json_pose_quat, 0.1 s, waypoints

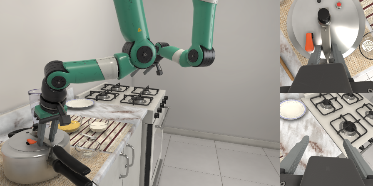R 398 -235 1151, 78 -7 -62, -4 -100 7, 80. L 130 350 1024, 39 8 -92, 20 -98 0, 26. Base. Camera -520 504 1353, 75 -61 -26, -62 -78 4
{"right": {"position": [0.398, -0.235, 1.151], "rotation": [0.039, 0.900, -0.001, 0.433], "gripper": 0.080}, "left": {"position": [0.130, 0.350, 1.024], "rotation": [0.020, -0.974, -0.100, -0.200], "gripper": 0.026}, "base": [0.000, 0.000, 0.000]}

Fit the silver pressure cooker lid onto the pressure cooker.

{"right": {"position": [0.399, -0.235, 1.151], "rotation": [0.038, 0.902, -0.001, 0.429]}, "left": {"position": [0.116, 0.342, 1.075], "rotation": [0.020, -0.974, -0.101, -0.202]}}
